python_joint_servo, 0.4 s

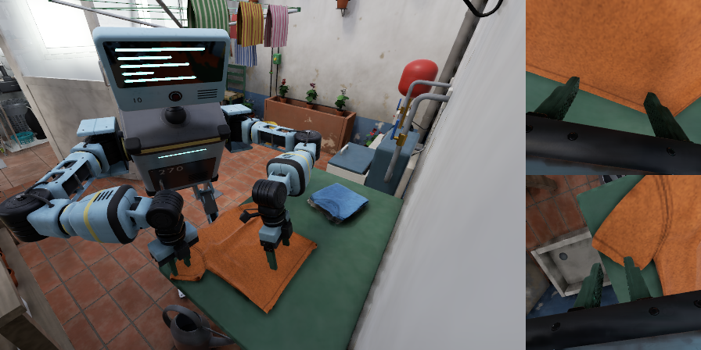R joints 124 26 -85 96 -90 95 -133, 532 -97 836, 0 0 -100, -38 93 0, 29. L joints 130 31 -94 90 -99 89 -83, 609 175 836, 19 11 -97, -61 79 -3, 87. Torso joints 283. Base. Camera 988 -85 1409, -74 38 -55, 44 90 3
right.servo_j([2.172, 0.459, -1.488, 1.669, -1.568, 1.651, -2.317])
right.gripper.move(0.029)
left.servo_j([2.263, 0.543, -1.636, 1.570, -1.722, 1.548, -1.448])
left.gripper.move(0.087)
torso.move(0.283)
base.move(0.000, 0.000, 0.000)

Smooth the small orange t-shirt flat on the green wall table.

right.servo_j([2.169, 0.455, -1.484, 1.670, -1.570, 1.654, -2.531])
left.servo_j([2.246, 0.507, -1.656, 1.506, -1.770, 1.498, -1.602])
left.gripper.move(0.096)
base.move(0.000, 0.000, 0.001)
